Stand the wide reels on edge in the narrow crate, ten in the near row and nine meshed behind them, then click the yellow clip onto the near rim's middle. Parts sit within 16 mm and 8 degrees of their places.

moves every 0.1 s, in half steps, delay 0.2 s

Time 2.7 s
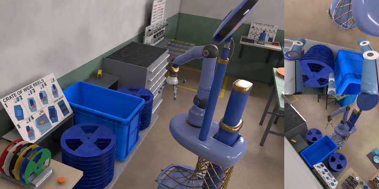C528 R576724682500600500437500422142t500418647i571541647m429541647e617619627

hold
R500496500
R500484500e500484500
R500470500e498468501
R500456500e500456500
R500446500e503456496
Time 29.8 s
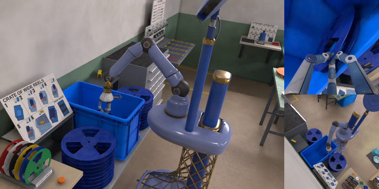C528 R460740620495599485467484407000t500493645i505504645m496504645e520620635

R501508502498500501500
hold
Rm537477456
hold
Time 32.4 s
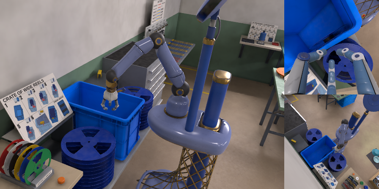C528 R469715597495596528510528405030t500477647i520512647m481511647e530603608

R529500402537462511500
R533510408536462513500
R541518416533462517500
R548528422532462519500e493530416
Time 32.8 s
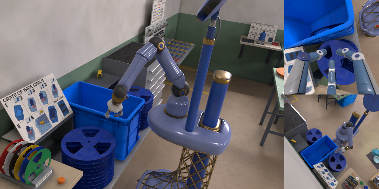C528 R474714577478585548531553421030t500477647i520512647m481511647e529605591

R550534427533462521500e494540412
R551536429531462524500e499548403
R553536428528462525500
R553536430527462528500
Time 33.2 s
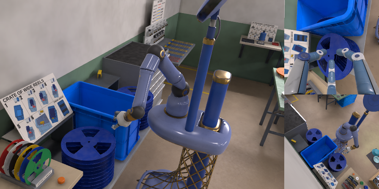C528 R483720561452567557541574447030t500477647i520512647m481511647e529611573

R550542434525462529500
R545564442523464529500
R540590455520468528500
R528614473517472525500
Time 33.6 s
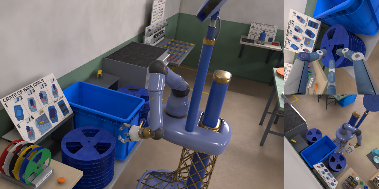C528 R493727546426544550535590473030t500477647i520512647m481511647e532624551

R514624492513478521500
R490608508509484516500
R472584516506488510500
R460550519504492505500
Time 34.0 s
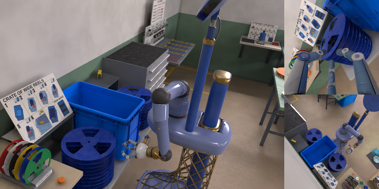C528 R497750540411524540522597489030t500477647i520512647m481511647e538652530

R462524518501496502500
R475508513e480506510
R490502506500500500500
R498498501
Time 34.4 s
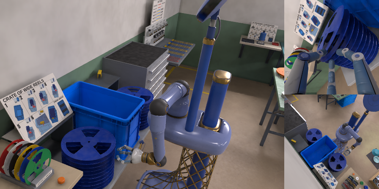C528 R490759543409519536517598493030t500477647i520512647m481511647e537667528

hold
hold
hold
R488500503t500505500i495497500m504497500
R475500508
